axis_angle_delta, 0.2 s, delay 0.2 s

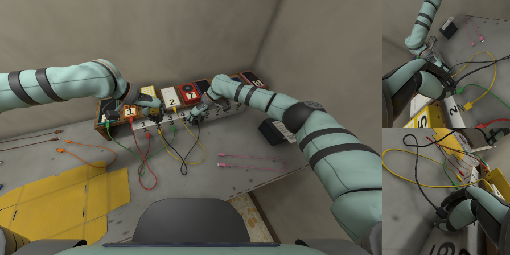R 517 -29 42, 1 1 -100, -32 95 0, 30, tips 13 19 104, 20 60 105, 5 62 105. L 421 124 179, 0 1 -100, -36 93 1, 6, tips 13 -29 104, 20 -47 106, 5 -47 105. Base. Head 0 48. Camera 123 0 534, 59 0 -81, 0 -100 0

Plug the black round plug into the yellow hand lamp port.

right position: -0.2 0.0 0.5; rotation: -0.38 0.91 -0.16 0.3; gripper: 2.9; thumb: 0.0 0.0 0.0; index: 0.0 0.0 0.0; middle: -0.1 -0.1 0.1
left position: 0.0 0.0 0.0; gripper: 0.0; thumb: 0.3 -1.8 -0.7; index: -0.2 0.9 -0.3; middle: -0.1 0.8 -0.4
base: 0.0 0.0 0.0
